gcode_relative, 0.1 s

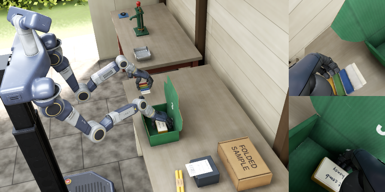R 605 4 21, 1 0 -100, 100 0 1, 70, tips 16 4 124, 21 89 125, 4 89 125, -13 90 122, -27 92 108. L 565 246 144, 2 1 -100, -100 -1 -2, 52, tips 15 -10 125, 21 -77 126, 5 -78 125, -12 -78 122, -27 -73 110. Base. Camera 340 -1298 1314, 11 77 -62, 98 -20 -8

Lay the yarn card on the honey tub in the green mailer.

T1 G91 G1 X0.4 Y-0.4 Z23.6 A0.0 B0.0 C0.0 S70.7
T2 G91 G1 X0.0 Y0.0 Z0.0 A0.0 B0.0 C0.0 S36.9
